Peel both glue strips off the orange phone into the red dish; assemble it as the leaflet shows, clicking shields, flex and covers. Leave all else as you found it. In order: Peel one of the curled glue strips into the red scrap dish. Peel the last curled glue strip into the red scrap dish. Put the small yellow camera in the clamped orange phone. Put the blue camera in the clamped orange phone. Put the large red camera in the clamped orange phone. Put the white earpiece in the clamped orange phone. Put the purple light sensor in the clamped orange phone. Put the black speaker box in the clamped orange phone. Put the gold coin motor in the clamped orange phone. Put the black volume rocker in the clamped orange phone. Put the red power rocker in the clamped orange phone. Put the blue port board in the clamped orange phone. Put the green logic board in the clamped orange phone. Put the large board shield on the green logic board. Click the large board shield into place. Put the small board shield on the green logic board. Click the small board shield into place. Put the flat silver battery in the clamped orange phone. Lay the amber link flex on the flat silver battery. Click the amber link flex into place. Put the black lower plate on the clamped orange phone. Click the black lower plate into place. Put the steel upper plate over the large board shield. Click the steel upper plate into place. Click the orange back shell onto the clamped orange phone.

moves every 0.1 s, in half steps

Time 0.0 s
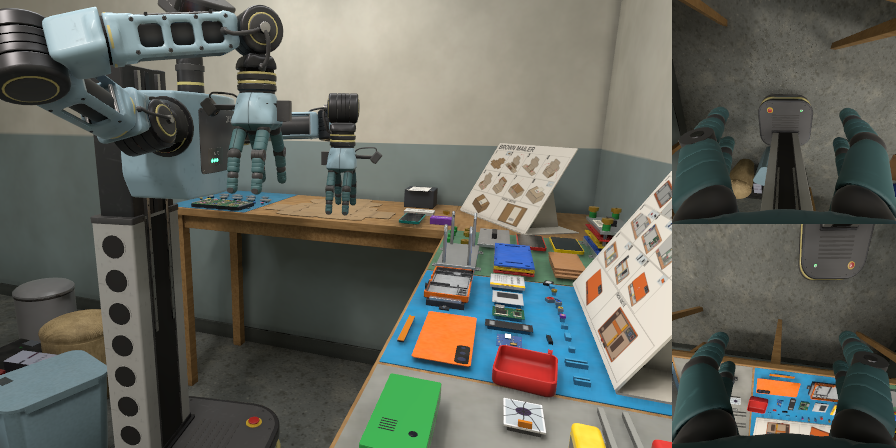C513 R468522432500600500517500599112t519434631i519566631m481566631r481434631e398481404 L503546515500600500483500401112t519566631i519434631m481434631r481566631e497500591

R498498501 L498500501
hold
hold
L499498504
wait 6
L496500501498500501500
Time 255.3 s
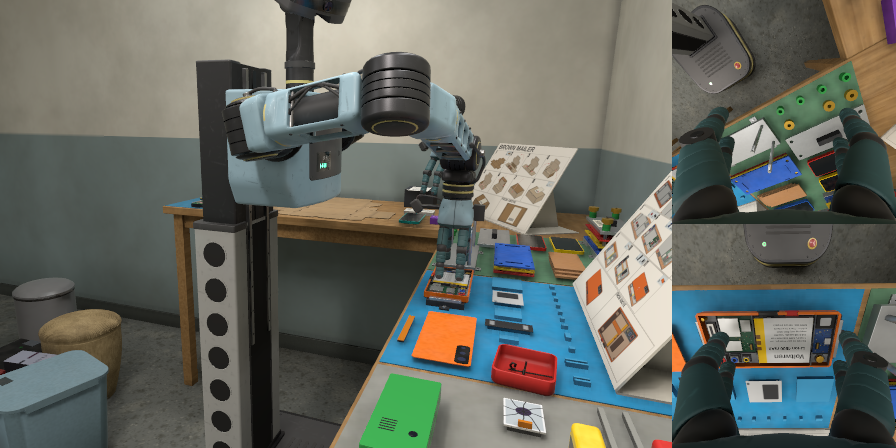C513 R559568470500600500533499594112t519436631i519564631m481565632r481435631e518491408 L575542570500600500576500565112t519566631i519434631m481434631r481566631e521485624

R492492492500496500500t500511500
R491488487500494500500t500511499i500490499m500490499r500510499
R489488487500492500500t500511499i500490499m500490499r500510499
R486490482500488500500t500511494i500489498m500489498r500511498
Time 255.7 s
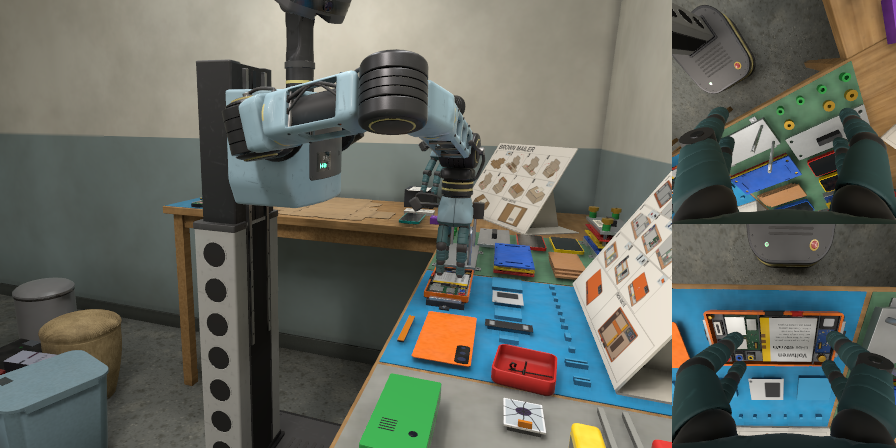C513 R558566469500600500531499595083t519452631i519551631m481551631r481449631e517490407 L575542570500600500576500565112t519566631i519434631m481434631r481566631e521485624

R484492477500482500500t500514486i500488490m500488490r500512490
R481492470500476500500t500516483i500485485m500485485r500515485
R480492468500472500500t500513486i500485483m500485483r500515483
R478494465498470499500t500509491i500488487m500488487r500512487
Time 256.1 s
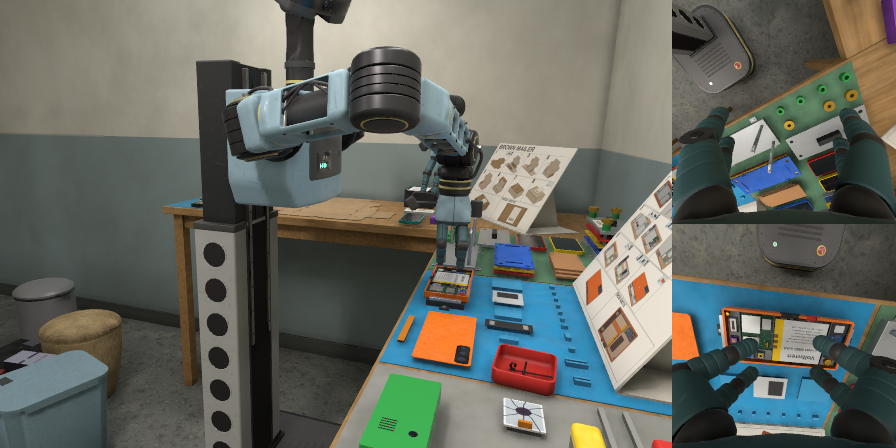C513 R555565465500600501520499598046t519471614i519533618m481533618r481467618e513490403 L575542570500600500576500565112t519566631i519434631m481434631r481566631e521485624

R475496462498466499500t500508495i500491491m500491491r500509491e472494474
R474500458498464501500t500510498i500491495m500491495r500509495e469494471
R471500455499460502500t500511499i500491497m500491497r500509497
R469502452499460502500t500505500i500490499m500490499r500510499
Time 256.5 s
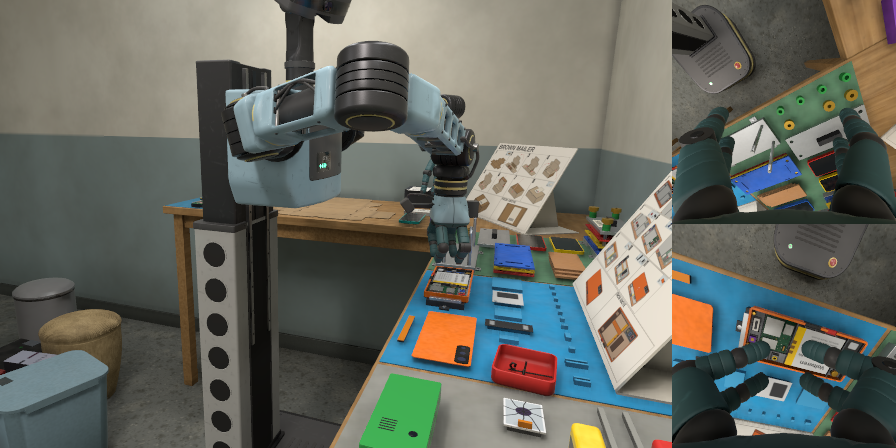C513 R552565458500600500500500600023t519483609i519522609m481522609r481478609e508489398 L575542570500600500576500565112t519566631i519434631m481434631r481566631e521485624

R469504452500458500500t500505500i500495500m500495500r500505500
R469506452500458500500i500495500m500495500r500505500
R469508452500458500500t500501499i500499499m500499499r500501499
R469510452500458500500t500502499i500496498m500496498r500504498
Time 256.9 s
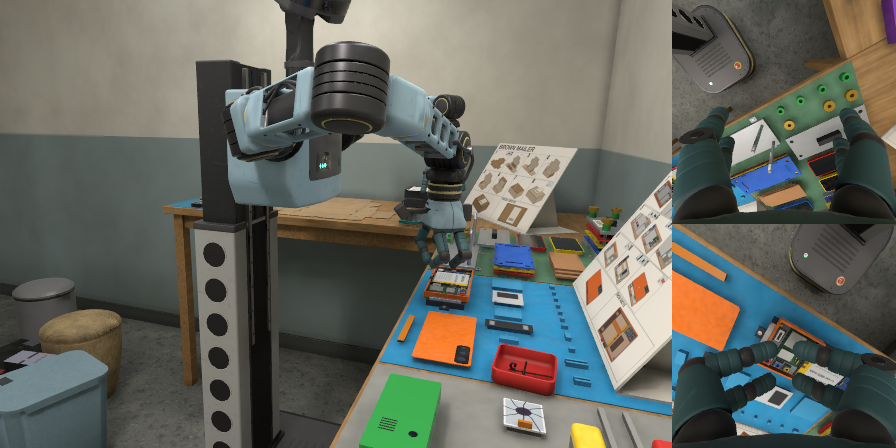C513 R547566451500600500477500597012t519487609i519515609m481515609r481485609e501491392 L575542570500600500576500565112t519566631i519434631m481434631r481566631e521485624

R469510452500456500500i500499499m500499499r500501499
R469512452500456500500t500503499i500497499m500497499r500503499
R471512453500456500500i500497499m500497499r500503499e456504478
R471514455498458501500t500499501i500499501m500499501r500501501
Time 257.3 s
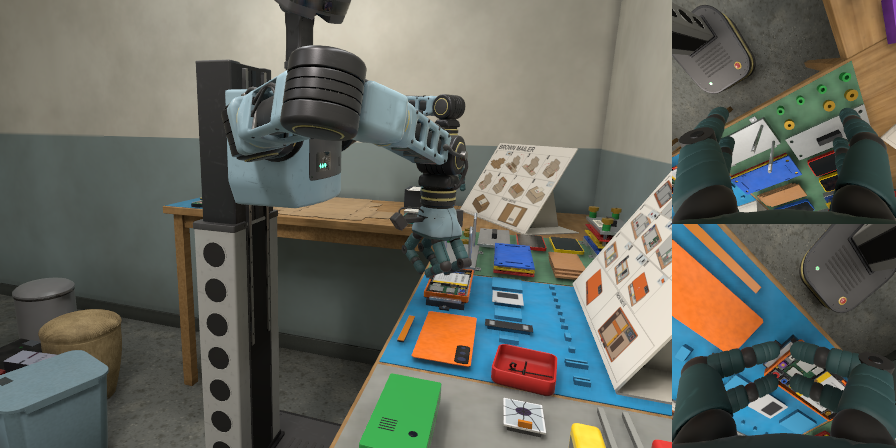C513 R543568443500600501454500589007t519489608i519513608m481513608r481487608e493492387 L575542570500600500576500565112t519566631i519434631m481434631r481566631e521485624

R471512455498458501500t500498501
R471512455498458499500t500498501
R471514455500458500500
R472514457500460500500
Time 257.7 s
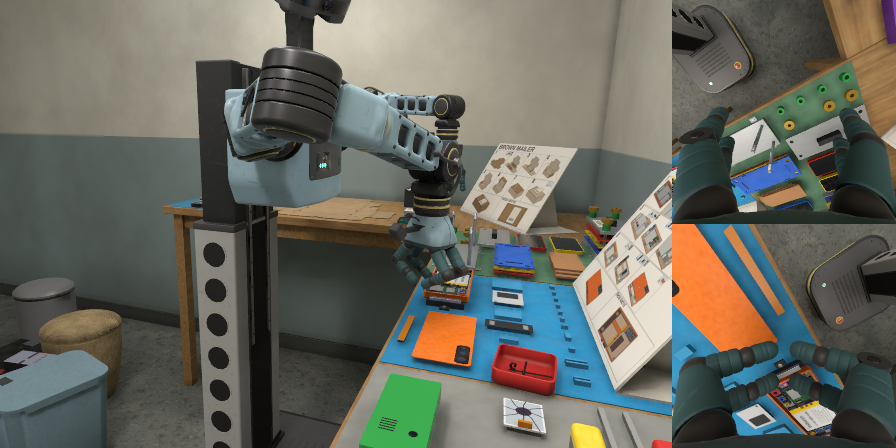C513 R538570436500600500435500576009t519488609i519513609m481513609r481487609e486493384 L575542570500600500576500565112t519566631i519434631m481434631r481566631e521485624

R472514457500460500500
R474514460500462500500
R475512462500464500500
R476512465498468499500
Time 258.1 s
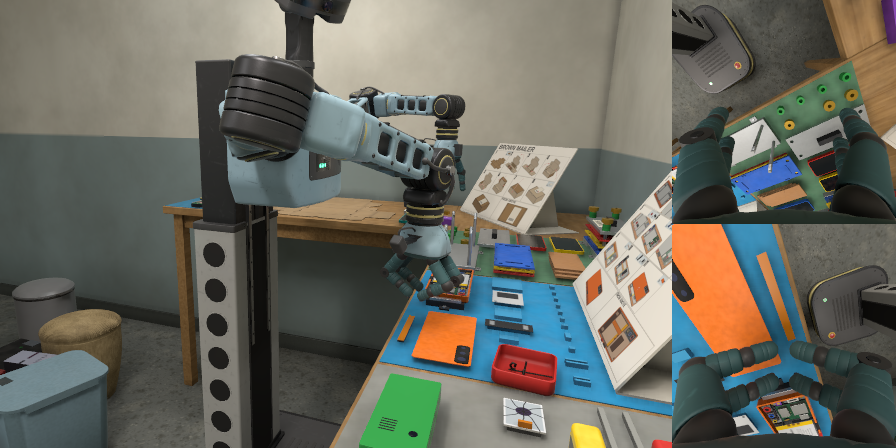C513 R535572429500600500420500560009t519487609i519513609m481513609r481487609e478496382 L575542569500600500576500565112t519566631i519434631m481434631r481566631e521485624

R478510467498470499500
R479510469498472499500
R483510472500474500500
R484510475500476500500
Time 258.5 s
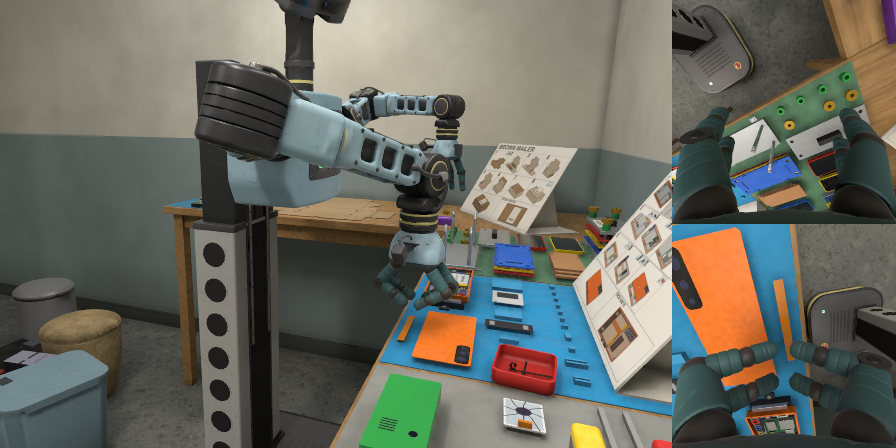C513 R531574424500600500411500546009t519487609i519513609m481513609r481487609e472498380 L575542569500600500576500565112t519566631i519434631m481434631r481566631e521485624

R485508477500478500500
R487508480500482500500
R486508482500484500500
R490508485
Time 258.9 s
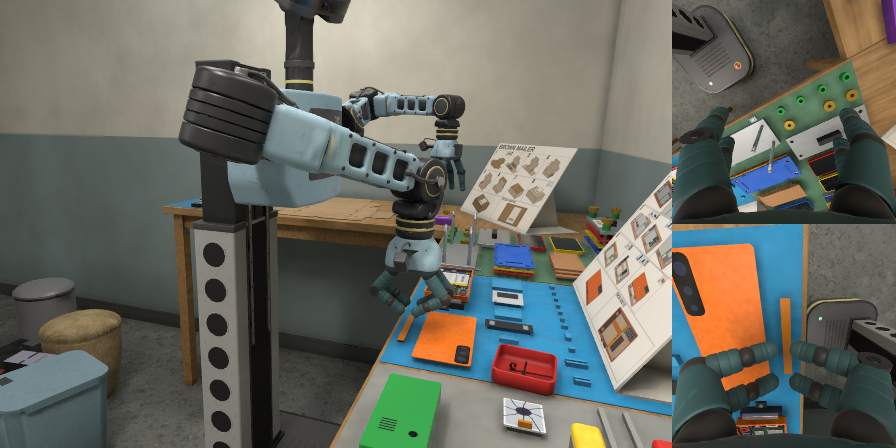C513 R530575421500600500407500536009t519487609i519513609m481513609r481487609e468499380 L575542569500600500576500565112t519566631i519434631m481434631r481566631e521485624

R491508487
R492510490498498499500
R492510492498498499500
hold
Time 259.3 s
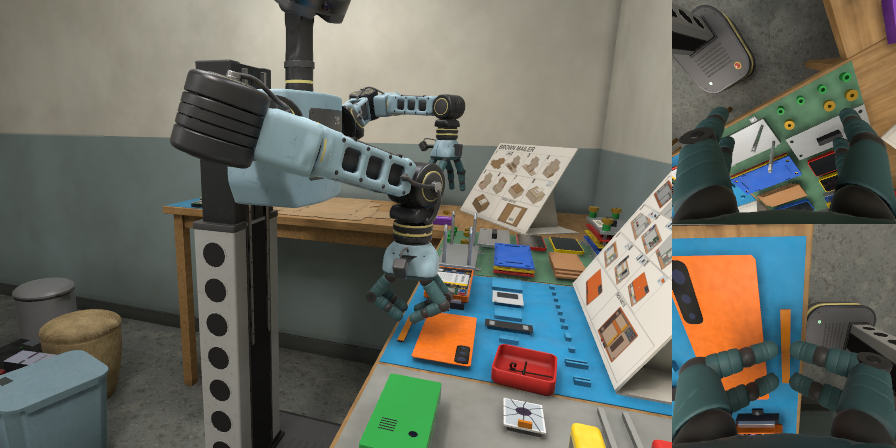C513 R528577419500600500406500534009t519487609i519513609m481513609r481487609e466500380 L575542569500600500576500565112t519566631i519434631m481434631r481566631e521485624

hold
hold
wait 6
R499508502
R499516502502500501500
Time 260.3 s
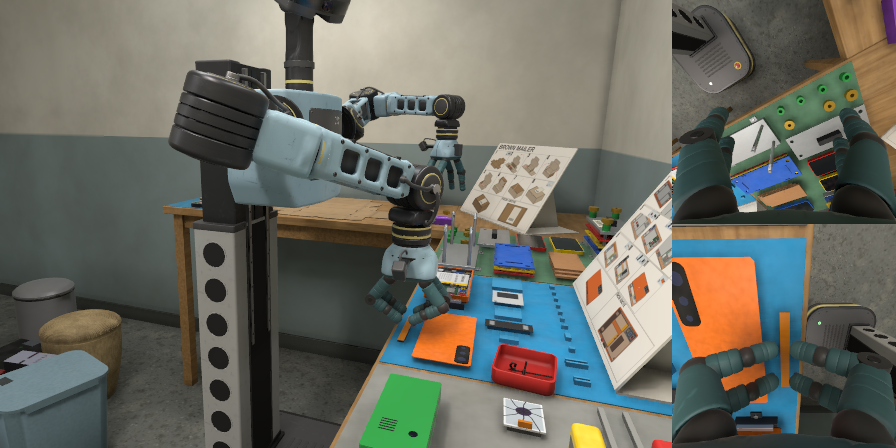C513 R528578419500600500406500533009t519487609i519513609m481513609r481487609e466500380 L575542569500600500576500565112t519566631i519434631m481434631r481566631e521485624

R499522502
R498522501
R498516501
hold
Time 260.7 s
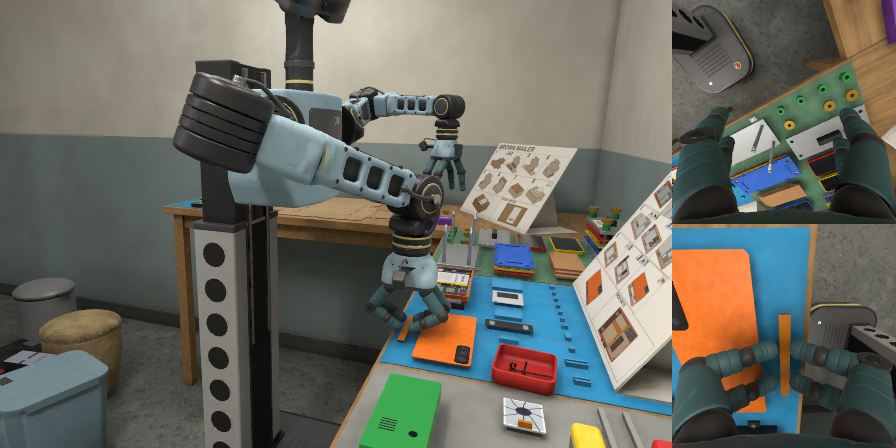C513 R528581419500600500406500533009t519487609i519513609m481513609r481487609e467501380 L575542569500600500576500565112t519566631i519434631m481434631r481566631e521485624

hold
hold
R498500499t500505500i500495500m500495500r500505500
hold
Rt500505500i500495500m500495500r500505500
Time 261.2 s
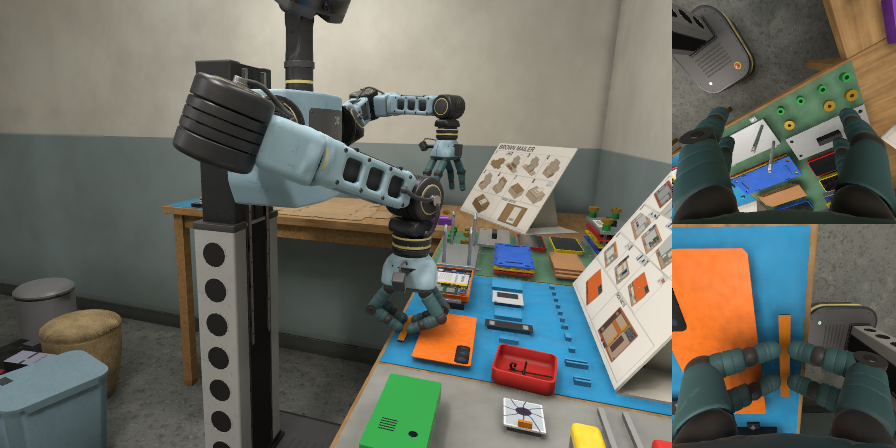C513 R528581419500600500406500533003t519491609i519510609m481510609r481490609e467501380 L575542569500600500576500565112t519566631i519434631m481434631r481566631e521485624

Rt500505500i500495500m500495500r500505500
Rt500501500i500499500m500499500r500501500
Rt500501499i500498498m500498498r500502498
Rt500502498i500496497m500496497r500503497
hold
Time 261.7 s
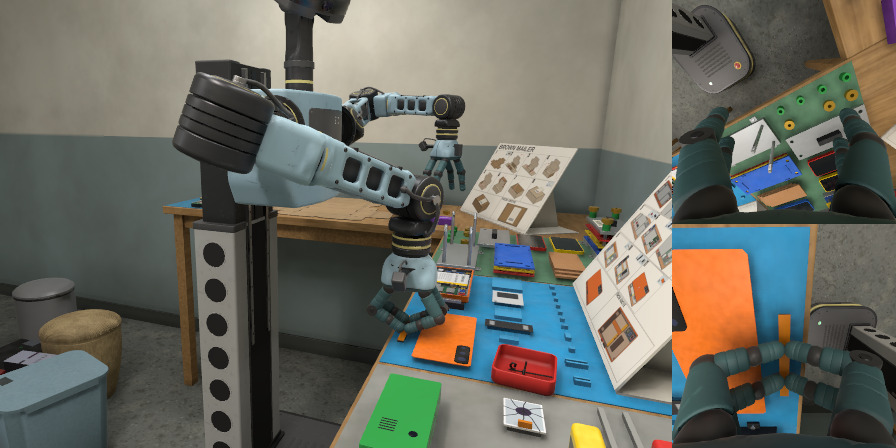C513 R528581419500600500406500533000t519493609i519508609m481508609r481493609e467501380 L575542569500600500576500565112t519566631i519434631m481434631r481566631e521485624

Rr500504497
Rt500503498
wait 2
R501490504
R507478512
R520466532e536476504
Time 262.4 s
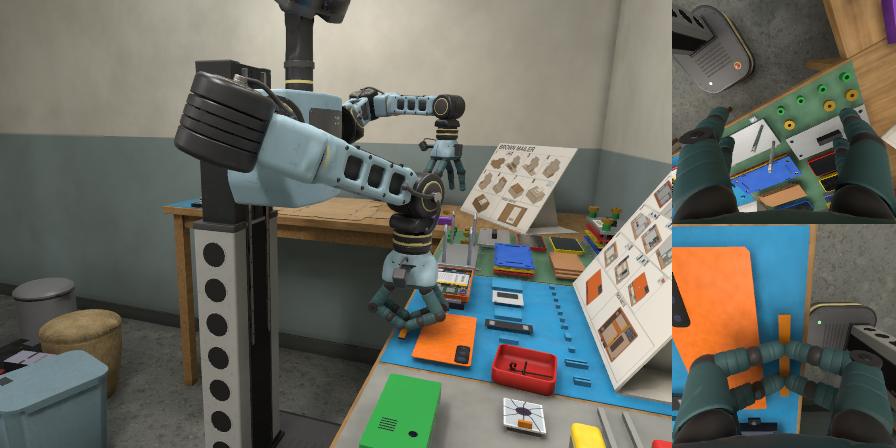C513 R529580420500600500406500533000t519493609i519508609m481508609r481493609e468501380 L575542569500600500576500565112t519566631i519434631m481434631r481566631e521485624

R535460555
R550460582
R565466603
R576476618
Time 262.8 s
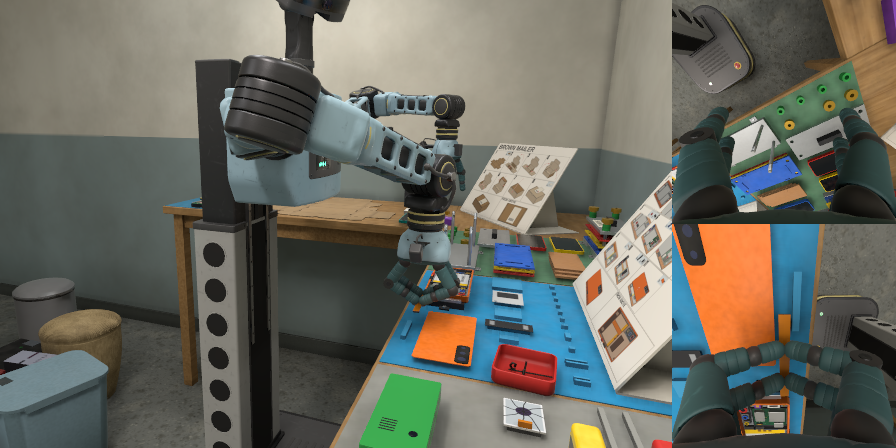C513 R535574430500600500406500533000t519493609i519508609m481508609r481493609e481496382 L575542569500600500576500565112t519566631i519434631m481434631r481566631e521484624

R579484627e646478565
R579492629
R576500624
R568504614
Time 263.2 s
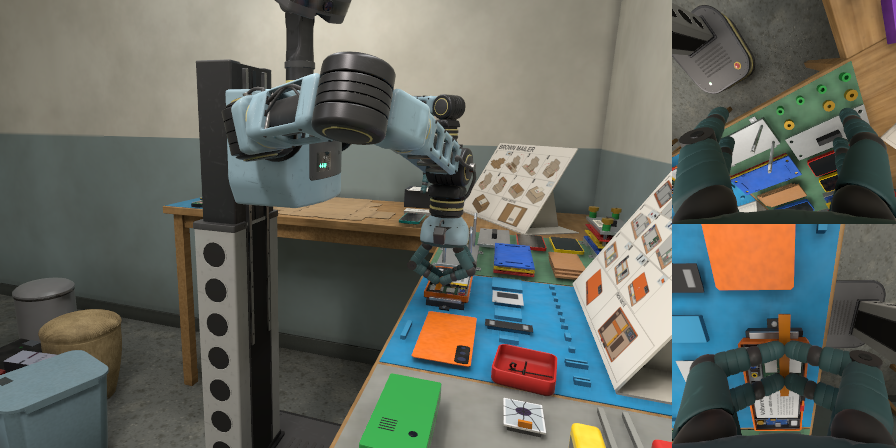C513 R550573452499600500406499533000t519493609i519508609m481508609r481493609e503493393 L575542570500600500576500565112t519566631i519434631m481434631r481566631e521485624

R562506600
R552506583
R542506567e554504560
R530508550e539508546
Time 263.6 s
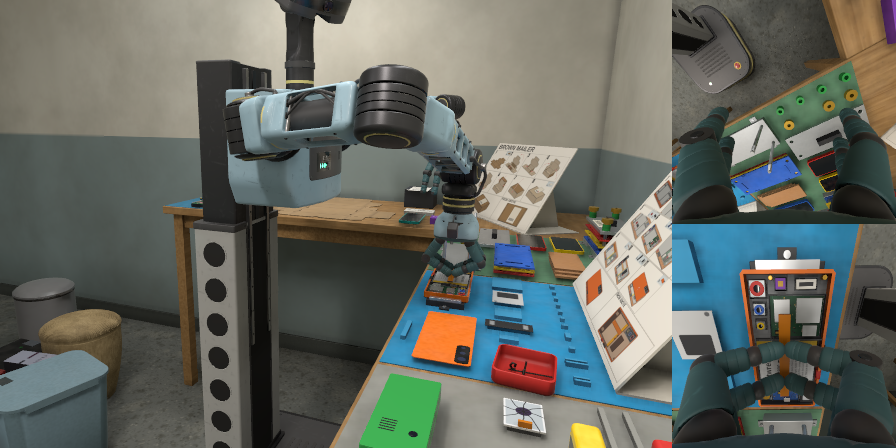C513 R558574466499600500406499533000t519493609i519508609m481508609r481493609e516495405 L575542570500600500576500565112t519566631i519434631m481434631r481566631e521485624

R520510532e525504532
R510508517e514506518
Re506504508
R499500502
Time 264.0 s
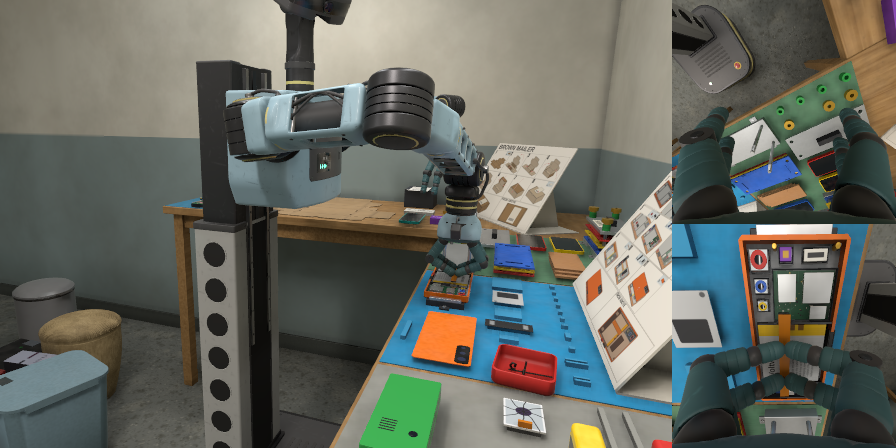C513 R560575469500600500406500533000t519493609i519508609m481508609r481493609e519496409 L575542570500600500576500565112t519566631i519434631m481434631r481566631e521485624

hold
hold
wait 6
R499504498
R499508498498498499500
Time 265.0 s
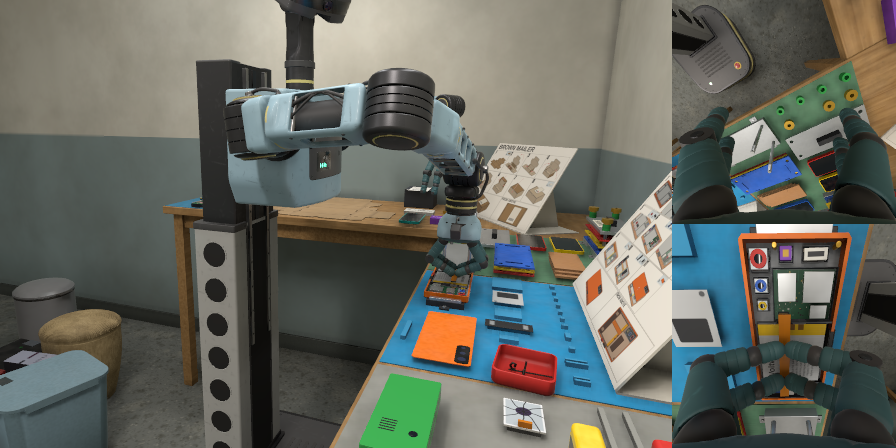C513 R560575469500600500406500533000t519493609i519508609m481508609r481493609e519496409 L575542570500600500576500565112t519566631i519434631m481434631r481566631e521485624

R499512498
R498512499
R498510499500500500500
hold
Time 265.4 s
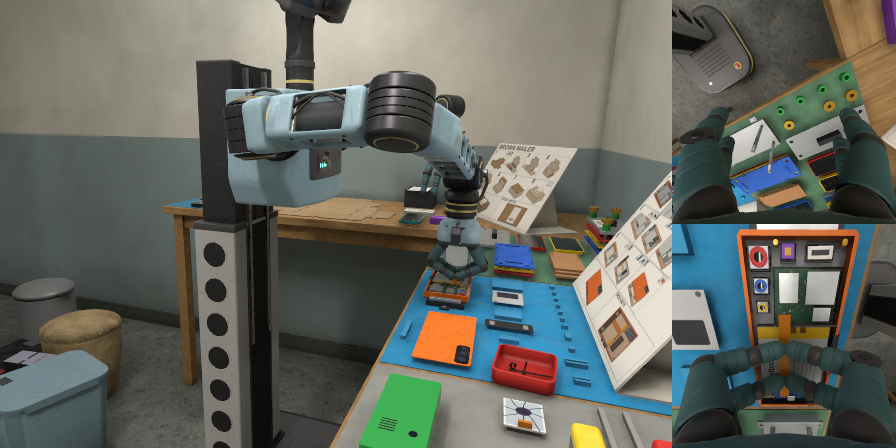C513 R560577469500600499405500532000t519493609i519508609m481508609r481493609e520497409 L575542570500600500576500565112t519566631i519434631m481434631r481566631e521485624

Rt500500499i500498498m500498498r500502498
Rt500497499i500501499m500501499r500498499
Rt500495500i500504500m500504500r500496500
Rt500495501r500495501
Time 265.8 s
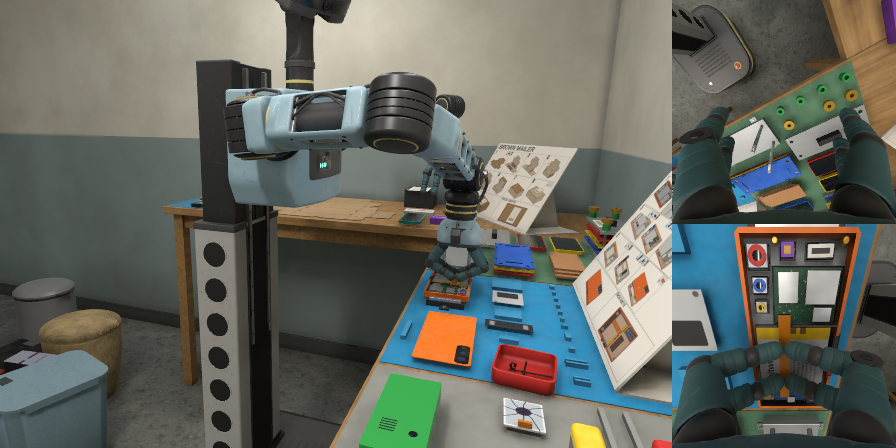C513 R560577469500600500405500533000t519492608i519508608m481508608r481492608e520497409 L575542570500600500576500565112t519566631i519434631m481434631r481566631e521485624

Ri500504501m500504501
Ri500502500m500502500
R498494499
R498490499
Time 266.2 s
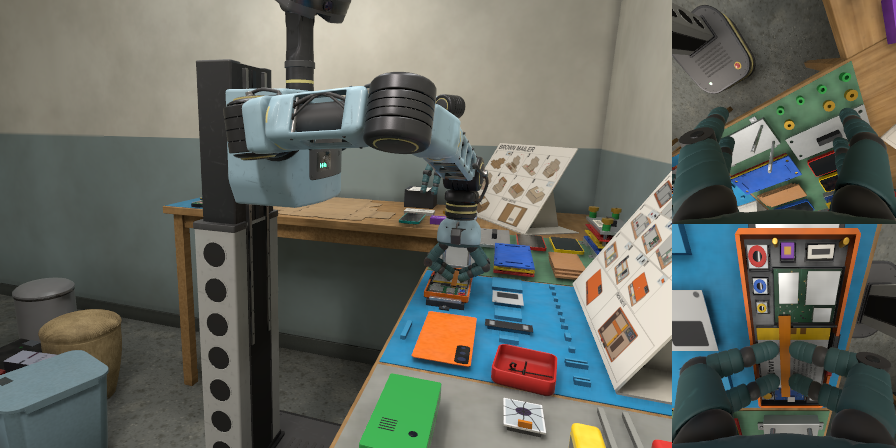C513 R560577469500600500406500533008t519488609i519512609m481512609r481488609e520497409 L575542570500600500576500565112t519566631i519434631m481434631r481566631e521485624

R498486499
R499482498
R499480498i500499500
R499482498
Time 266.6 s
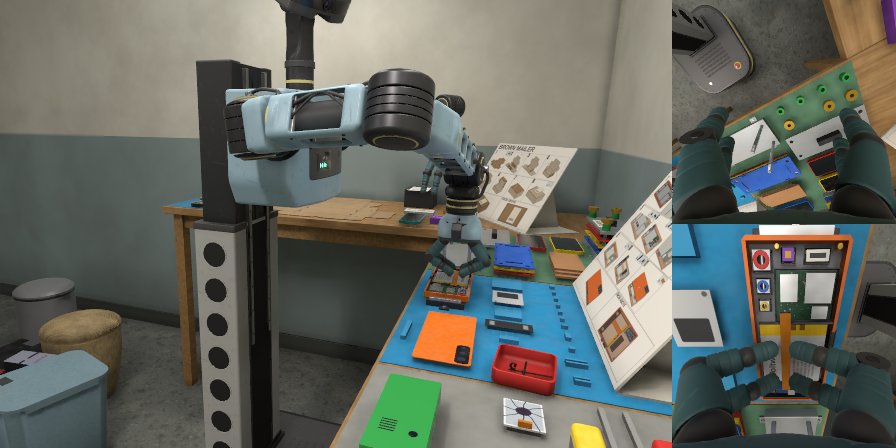C513 R561574469500600500406500533008t519488609i519512609m481512609r481488609e519496409 L575542570500600500576500565112t519566631i519434631m481434631r481566631e521485624

R496488499
hold
hold
R498498499
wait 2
R498508499t500505500i500495500m500495500r500505500
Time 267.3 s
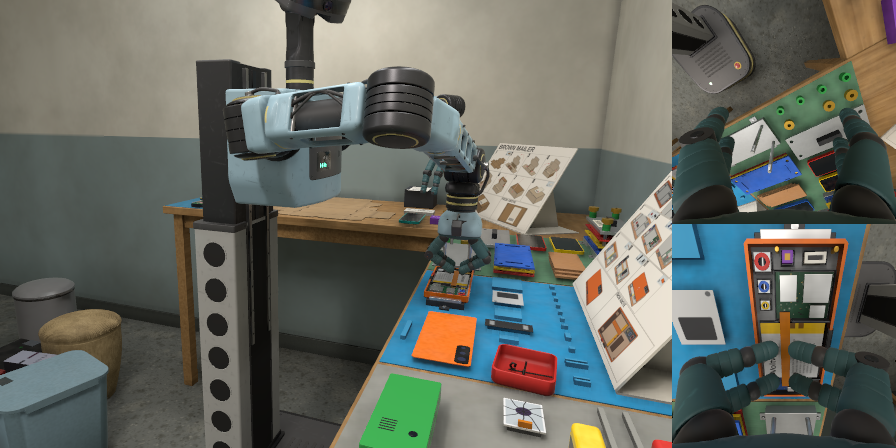C513 R560573469500600500406500533008t519488609i519511609m481512609r481488609e519495409 L575542570500600500576500565112t519566631i519434631m481434631r481566631e521485624

R498516501500498500500
R498522501t500505500i500495500m500495500r500505500
R498520501500496500500t500505500i500496500m500495500r500505500
R496516499t500501499i500498499m500498499r500502499
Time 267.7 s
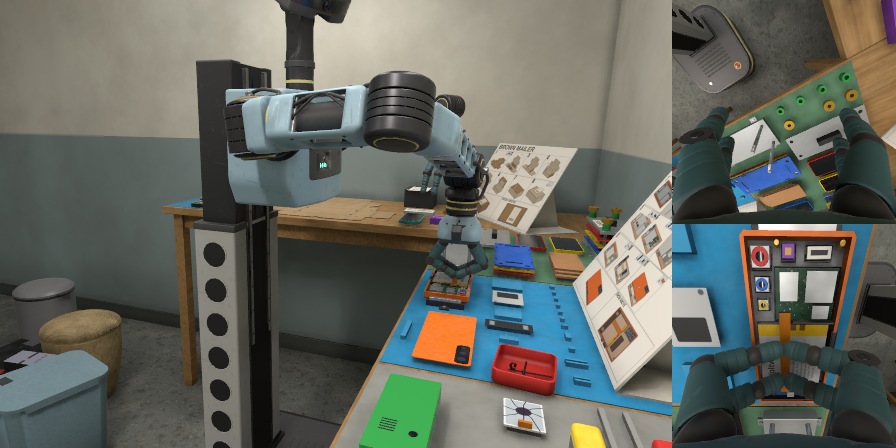C513 R560576469500600500405500532000t519493610i519507609m481507609r481493609e520497409 L575542570500600500576500565112t519566631i519434631m481434631r481566631e521485624

R496510499t500502498i500497498m500498498r500503498
Rt500502498m500497498r500503498
Rt500503498i500495497m500496497r500505497
R498504499m500496498
Rr500504498
R499504498500502500500
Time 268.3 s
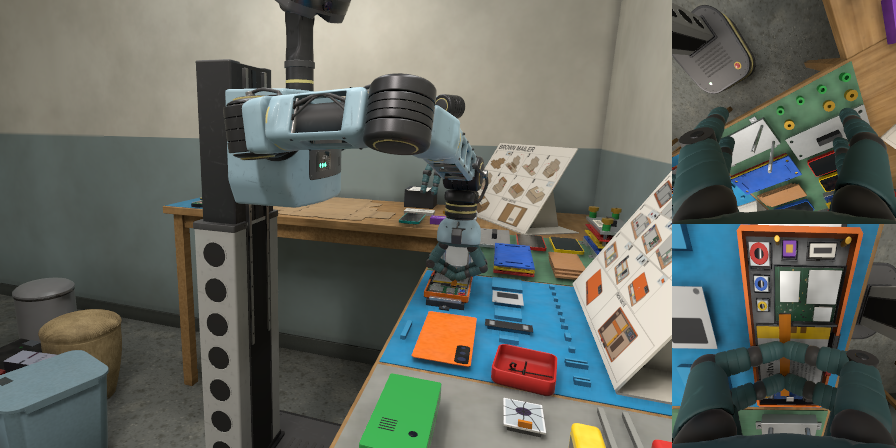C513 R560577469500600500405500531000t519494608i519506608m481506608r481494608e520497410 L575542570500600500576500565112t519566631i519434631m481434631r481566631e521485624

R499504498500504500500
hold
R499502498500504500500
hold
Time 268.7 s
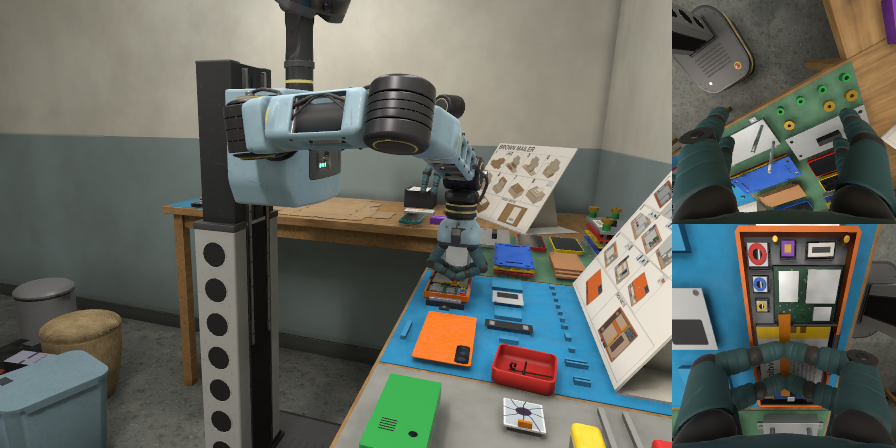C513 R560577469500600500405500533000t519494608i519506608m481506608r481494608e520497409 L575542570500600500576500565112t519566631i519434631m481434631r481566631e521485624

R497504497
R497506497
R497510497
R497514497t500503499
R497518497
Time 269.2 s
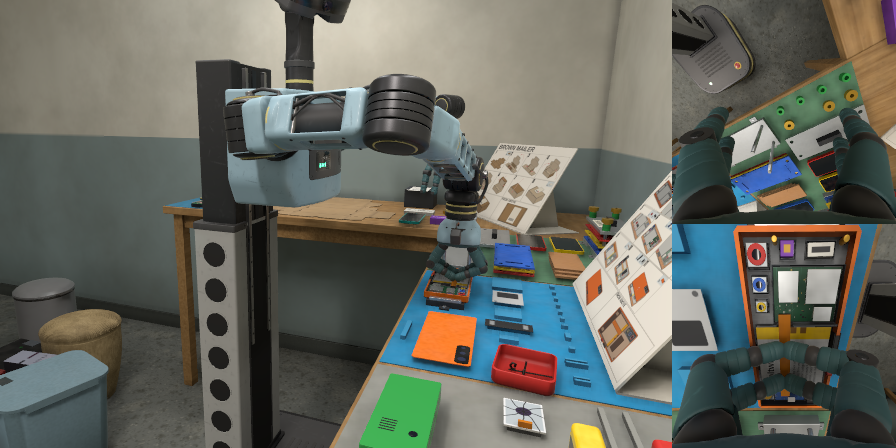C513 R560578469500600500406500533000t519494608i519506608m481506608r481495608e520498409 L575542570500600500576500565112t519566631i519434631m481434631r481566631e521485624

R497520497
R497524497
hold
R496526499i500496499
